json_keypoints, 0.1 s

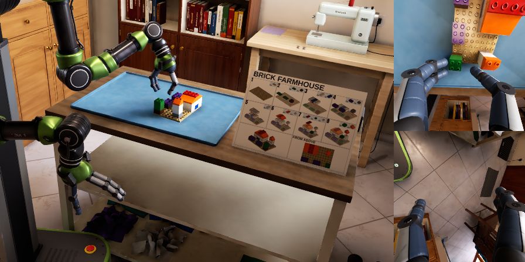R 307 -227 41, 52 -2 -86, 86 -3 52, 126, tips 0 -75 146, 12 74 147, -12 74 147. L 407 427 118, -3 2 -100, 91 -41 -4, 42, tips 0 29 145, 12 -30 146, -12 -30 146. Base. Camera 586 -1149 817, -2 87 -49, 100 6 7
{"right": {"points": [245.0, -224.7, 143.7, 244.6, -224.8, 3.2, 369.6, -228.7, 78.8], "thumb": [0.0, -74.9, 145.6], "index": [11.5, 73.7, 146.7], "middle": [-11.5, 73.7, 146.7]}, "left": {"points": [411.4, 424.3, 237.5, 435.5, 414.2, 116.4, 379.3, 439.7, 118.8], "thumb": [0.0, 29.1, 144.6], "index": [11.5, -29.7, 146.3], "middle": [-11.5, -29.7, 146.3]}, "base": [0.0, 0.0, 0.000]}

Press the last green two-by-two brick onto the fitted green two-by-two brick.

{"right": {"points": [245.5, -224.5, 143.5, 244.9, -224.6, 3.0, 369.9, -228.5, 78.4], "index": [11.5, 73.6, 146.8], "middle": [-11.5, 73.6, 146.8]}, "left": {"points": [450.0, 452.9, 273.2, 478.1, 440.5, 152.8, 419.1, 467.3, 153.7], "thumb": [0.0, 31.4, 145.0], "index": [11.5, -30.6, 146.2], "middle": [-11.5, -30.6, 146.2]}, "base": [0.0, -0.1, 0.000]}
